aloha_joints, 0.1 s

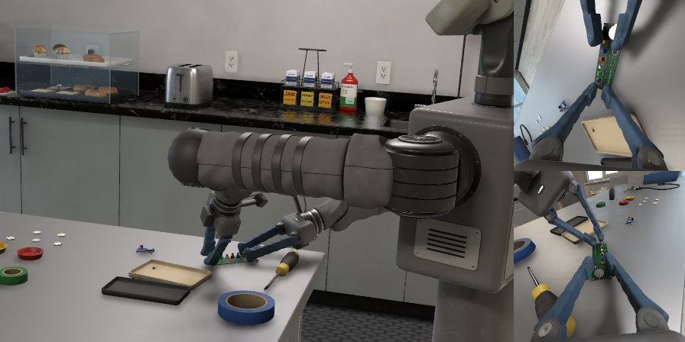R joints 51 54 -78 95 -35 19 -95, 596 -124 25, 47 82 -32, 87 -50 0, 24. L joints 88 16 -108 87 80 -59 -22, 641 -38 26, 43 -26 -86, -74 44 -51, 10. Camera -397 1286 615, 56 -80 -22, -81 -58 5
[1.541, 0.283, -1.880, 1.511, 1.402, -1.025, -0.380, 0.08, 0.886, 0.944, -1.365, 1.664, -0.615, 0.327, -1.652, 0.19]

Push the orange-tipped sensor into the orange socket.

[1.548, 0.278, -1.881, 1.509, 1.415, -1.036, -0.382, 0.00, 0.883, 0.939, -1.373, 1.655, -0.619, 0.325, -1.653, 0.19]
